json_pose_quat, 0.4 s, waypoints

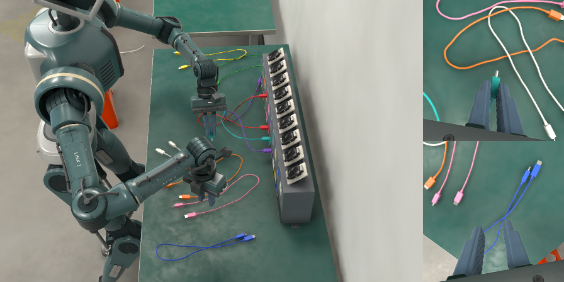R 405 -371 177, 4 6 -100, 83 -56 0, 24. L 424 -29 97, 5 -46 -88, -99 -11 0, 9. Base. Camera 422 -1351 1427, 0 69 -72, 100 -3 -2
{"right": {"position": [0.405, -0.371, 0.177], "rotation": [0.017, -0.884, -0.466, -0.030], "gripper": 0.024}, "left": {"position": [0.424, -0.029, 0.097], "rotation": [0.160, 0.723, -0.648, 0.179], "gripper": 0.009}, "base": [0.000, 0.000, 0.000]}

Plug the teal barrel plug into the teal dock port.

{"left": {"position": [0.475, -0.044, 0.109], "rotation": [0.113, 0.850, -0.467, 0.215], "gripper": 0.000}}
